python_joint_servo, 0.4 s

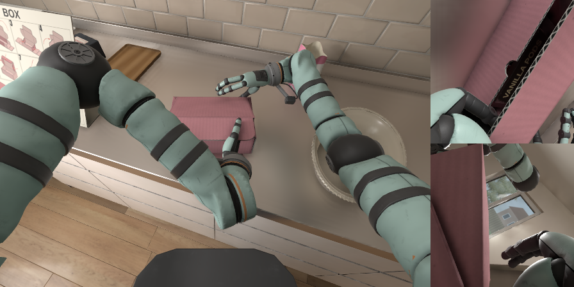R joints 61 18 -10 44 142 -111 -66, 574 -45 92, 6 70 -71, -38 67 64, 80, tips 13 -5 103, 18 87 105, 3 87 105. L joints 99 18 -101 123 64 -127 -14, 424 -50 130, 94 -23 24, -24 0 97, 11, tips 11 -22 104, 17 -43 104, 3 -47 104. Torso joints 263. Base. Head 0 49. Camera 125 -1 489, 57 0 -82, 0 -100 0
right.servo_j([1.071, 0.316, -0.181, 0.776, 2.473, -1.936, -1.147])
right.gripper.move(0.080)
right.move_thumb(0.013, -0.005, 0.103)
right.move_index(0.018, 0.087, 0.105)
right.move_middle(0.003, 0.087, 0.105)
left.servo_j([1.732, 0.311, -1.765, 2.154, 1.124, -2.224, -0.250])
left.gripper.move(0.011)
left.move_thumb(0.011, -0.022, 0.104)
left.move_index(0.017, -0.043, 0.104)
left.move_middle(0.003, -0.047, 0.104)
torso.move(0.263)
base.move(0.000, 0.000, 0.000)
head.move(0.001, 0.855)

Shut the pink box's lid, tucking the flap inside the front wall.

right.servo_j([1.063, 0.316, -0.180, 0.787, 2.469, -1.926, -1.145])
right.gripper.move(0.079)
right.move_thumb(0.018, -0.005, 0.103)
left.servo_j([1.757, 0.356, -1.665, 2.261, 1.252, -2.126, -0.313])
left.gripper.move(0.010)
left.move_thumb(0.010, -0.023, 0.104)
left.move_middle(0.003, -0.046, 0.104)
